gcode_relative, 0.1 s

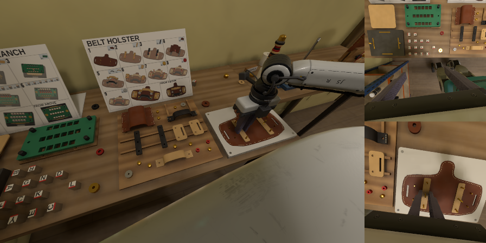R 319 -380 26, 0 0 -100, -14 -99 0, 21. L 300 309 314, 0 0 -100, 0 -100 0, 128. Base. Head -25 52. Camera 138 -32 474, 56 -26 -79, -43 -90 0

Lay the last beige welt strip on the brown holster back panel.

T1 G91 G1 X0.0 Y0.0 Z0.0 A0.0 B0.0 C0.0 S39.0
